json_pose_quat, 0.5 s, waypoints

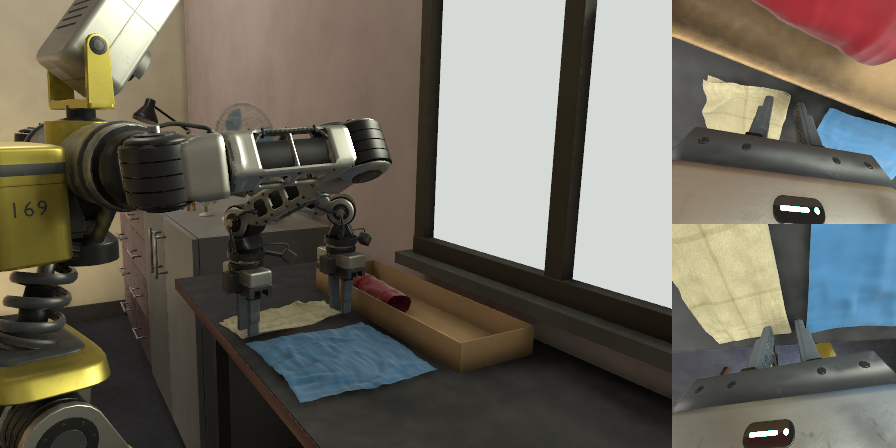R 302 -56 26, 0 0 -100, -15 -99 0, 30. L 521 -89 26, 0 0 -100, -15 -99 0, 30. Base. Camera -297 -887 414, 70 69 -18, 71 -71 1
{"right": {"position": [0.302, -0.056, 0.026], "rotation": [0.002, -0.997, 0.074, -0.002], "gripper": 0.030}, "left": {"position": [0.521, -0.089, 0.026], "rotation": [0.001, -0.997, 0.074, 0.001], "gripper": 0.030}, "base": [0.000, 0.000, 0.000]}

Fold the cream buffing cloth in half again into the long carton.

{"right": {"position": [0.302, -0.056, 0.066], "rotation": [0.021, -0.983, 0.182, 0.004], "gripper": 0.035}, "left": {"position": [0.528, -0.068, 0.066], "rotation": [-0.022, -0.999, -0.035, 0.006], "gripper": 0.036}}
